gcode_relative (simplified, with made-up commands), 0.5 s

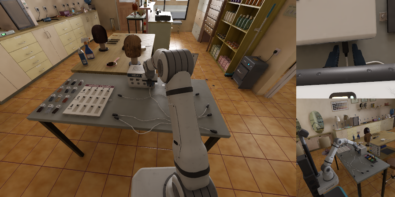R 739 107 60, 36 -5 -93, -14 -99 0, 29. Base. Camera 6 148 609, 72 -2 -69, -3 -100 0

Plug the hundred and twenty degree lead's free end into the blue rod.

G91 G1 X-53.4 Y-38.1 Z29.2 A0.0 B0.2 C-4.1 S28.7
